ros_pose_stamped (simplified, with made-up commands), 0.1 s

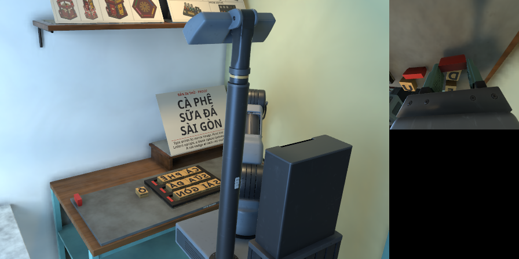R 476 -341 69, 0 0 -100, 38 -92 0, 49. Base. Camera -711 695 790, 79 -50 -35, -52 -85 4
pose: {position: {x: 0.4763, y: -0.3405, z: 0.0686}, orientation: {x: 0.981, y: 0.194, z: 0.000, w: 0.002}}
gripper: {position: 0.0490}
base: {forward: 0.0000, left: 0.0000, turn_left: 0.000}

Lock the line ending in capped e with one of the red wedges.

pose: {position: {x: 0.4778, y: -0.3258, z: 0.0865}, orientation: {x: 0.987, y: 0.160, z: -0.001, w: 0.002}}
gripper: {position: 0.0400}
